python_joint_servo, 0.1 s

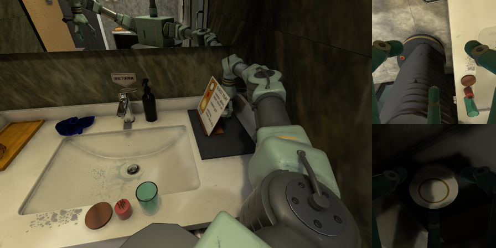R joints 98 68 -113 34 -106 100 29, 414 -731 24, 0 0 -100, 9 100 0, 77, tips 0 -47 146, 40 23 147, -40 23 146. L joints 127 40 -110 90 -101 117 -13, 498 248 253, 0 0 -100, 94 -33 0, 88, tips 0 52 147, 45 -26 147, -45 -26 147. Torso joints 253. Base. Head -48 38. Camera 83 -66 501, 52 -58 -62, -74 -67 0
right.servo_j([1.702, 1.189, -1.977, 0.595, -1.845, 1.746, 0.499])
right.gripper.move(0.077)
right.move_thumb(0.000, -0.047, 0.146)
right.move_index(0.040, 0.023, 0.147)
right.move_middle(-0.040, 0.023, 0.146)
left.servo_j([2.221, 0.698, -1.920, 1.564, -1.771, 2.045, -0.221])
left.gripper.move(0.088)
left.move_thumb(0.000, 0.052, 0.147)
left.move_index(0.045, -0.026, 0.147)
left.move_middle(-0.045, -0.026, 0.147)
torso.move(0.253)
base.move(0.000, 0.000, 0.000)
head.move(-0.838, 0.664)

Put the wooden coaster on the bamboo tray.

right.servo_j([1.702, 1.190, -1.977, 0.596, -1.846, 1.746, 0.499])
right.gripper.move(0.059)
right.move_thumb(0.000, -0.035, 0.146)
right.move_index(0.030, 0.017, 0.147)
right.move_middle(-0.030, 0.017, 0.146)
left.move_middle(-0.046, -0.026, 0.147)
